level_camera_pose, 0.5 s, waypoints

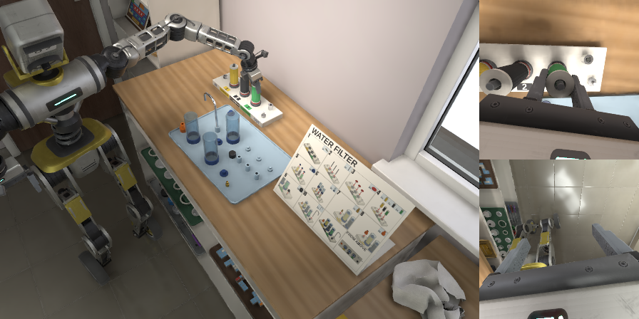R -608 813 582, 0 100 0, -67 0 -74, 110. L 76 990 1322, 24 96 11, 42 0 -91, 39. Base. Camera 1111, 0 74 67, 100 0 0
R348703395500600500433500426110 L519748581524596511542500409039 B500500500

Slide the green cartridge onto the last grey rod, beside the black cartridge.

L519748581524596511542500409054
